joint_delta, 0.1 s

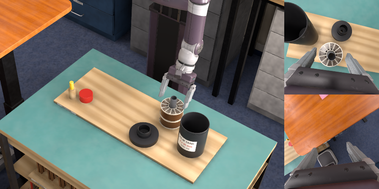R joints 70 1 25 122 46 28 92, 238 -462 1184, 38 -6 -92, -37 -92 -9, 94. L joints 30 31 55 90 147 21 5, 408 337 956, 41 1 -91, 3 -100 0, 94. Torso joints 893. Base. Camera 1538 908 2212, -60 -38 -70, -57 82 5

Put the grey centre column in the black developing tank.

L501500500500499499500464
